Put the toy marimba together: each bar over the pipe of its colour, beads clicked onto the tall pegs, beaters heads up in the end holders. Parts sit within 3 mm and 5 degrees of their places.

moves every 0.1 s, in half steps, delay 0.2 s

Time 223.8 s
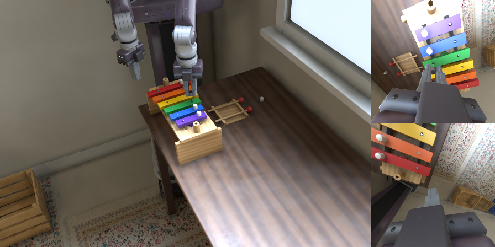C540 R432704560500600500439500420000e430580573 L482712536501600500401500513015e494601574

L502514498
L502516498
L502516496
L502516496
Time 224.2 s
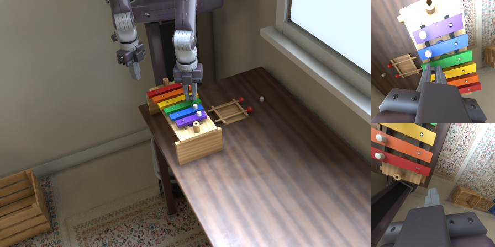C540 R432704560500600500439500420000e430580573 L482715536500600500401500513015e494603573

L502514496
L502512496
hold
hold
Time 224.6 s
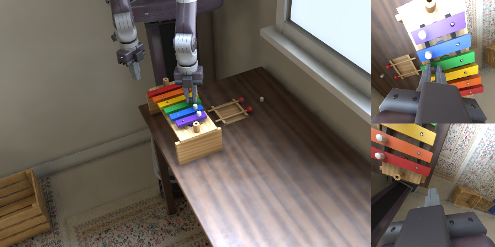C540 R432704560500600500439500420000e430580573 L482717536500600500401500513015e493605573

L500504496500500500510
L500500496500500500508
L502488498
L502476500
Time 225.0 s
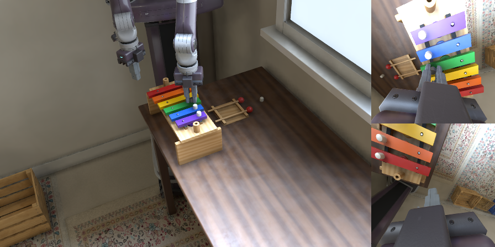C540 R432704560500600500439500420000e430580573 L482717536500600500401500513025e493605573

L500482500
hold
hold
hold
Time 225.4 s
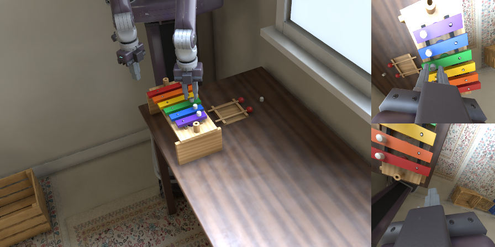C540 R432704560500600500439500420000e430580573 L482713537500600500401500513023e494602574

hold
hold
L502502496500500500477
L502504496
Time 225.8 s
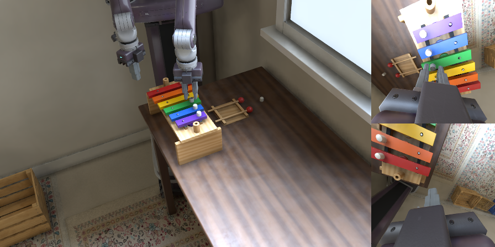C540 R432704560500600500439500420000e430580573 L482713537500600500401500513023e494602574

hold
hold
hold
L502508498
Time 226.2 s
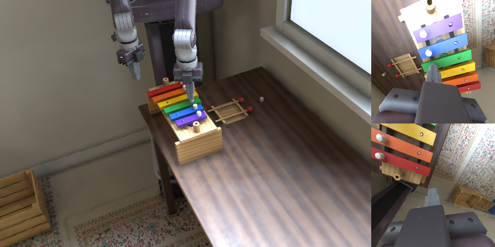C540 R432704560500600500439500420000e430580573 L482713537500600500401500513000e494602574

L502514498
hold
L500510496
hold
hold
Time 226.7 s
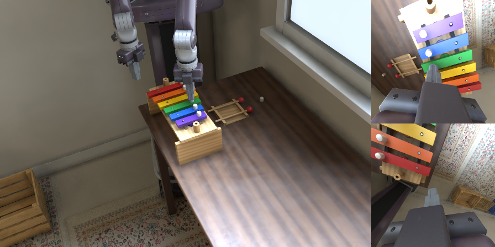C540 R432704560500600500439500420000e430580573 L482714537500600500401500513000e494602574

L502514496
L502520496
L502526496
L502530496
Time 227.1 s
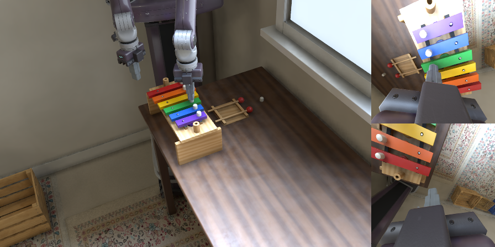C540 R432704560500600500439500420000e430580573 L482714537500600500401500513000e494603574

L502530496
L502528496
L502518496
L502508496
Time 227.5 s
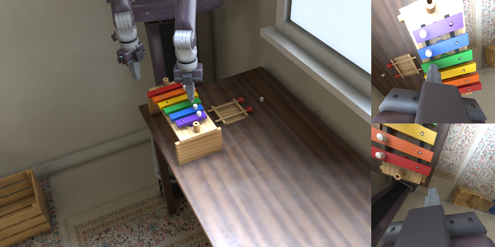C540 R432704560500600500439500420000e430580573 L482714537500600499401500513000e494603573

L502506496
hold
hold
hold
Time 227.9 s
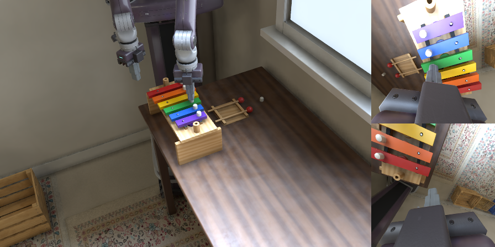C540 R432704560500600500439500420000e430580573 L482714537500600500401500513000e494603574

L500494496500500500536
L504484498
L523476509
L547476523
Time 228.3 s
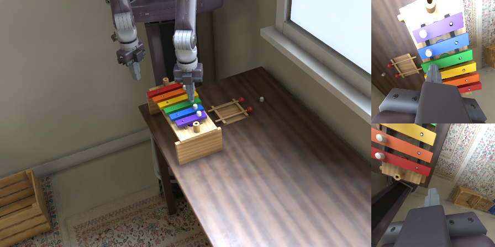C540 R432704560500600500439500420000e430580573 L482713537500600500401500513027e494601574

L571494538
L586518544
L592534547
L592540547
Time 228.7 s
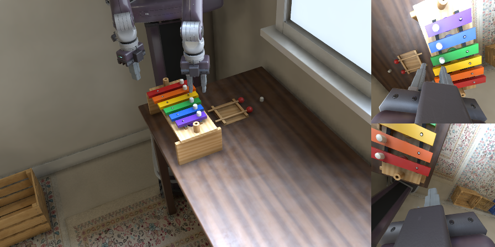C540 R432704560501600500439500420000e430580573 L493710543500600500401500513036e502595576

L592544549
L590548548
Re499490508 L588550546500502498500e564512494
L588552546
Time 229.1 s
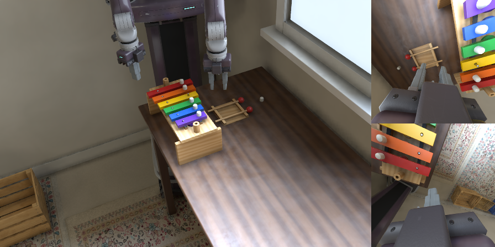C540 R432704560501600500439500420000e430580573 L512717553500600500401500513036e515597576

L588554546
L588554544
L588556544
Re499490508 L583556540e576542533
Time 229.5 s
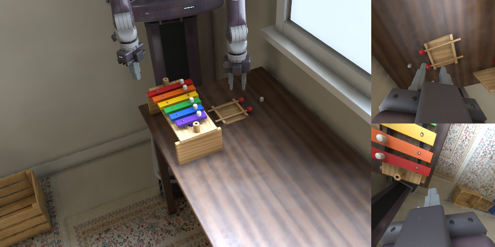C540 R432704560500600500439500420000e430580573 L530728563500600500401500514036e530604574

Re499490506 L570550532e561538541
Re501488508 L557540519e545530541
L537530510
L523520503
